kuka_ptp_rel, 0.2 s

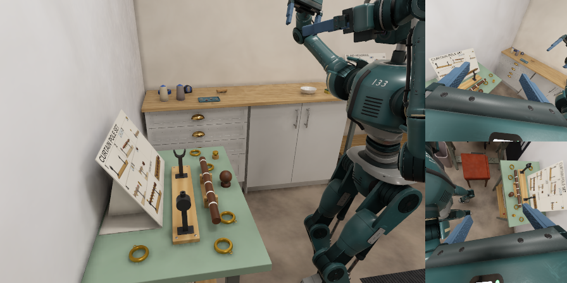R joints 145 51 -80 95 -43 101 -33, 306 -171 566, 26 46 -85, 94 9 34, 110. L joints 80 43 -7 105 -85 89 8, 427 205 575, 57 -79 -23, -81 -59 3, 110. Torso joints 477. Base. Camera 763 847 605, -10 -90 -43, -99 12 -1

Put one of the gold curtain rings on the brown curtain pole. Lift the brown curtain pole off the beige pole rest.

R: PTP_REL {A1 0.18, A2 0.17, A3 0.11, A4 0.19, A5 0.14, A6 0.07, A7 0.15}
L: PTP_REL {A1 0.16, A2 0.04, A3 0.03, A4 0.26, A5 0.06, A6 0.05, A7 0.29}
SET_base({forward 56.1, left -2.1, turn_left 0.47})
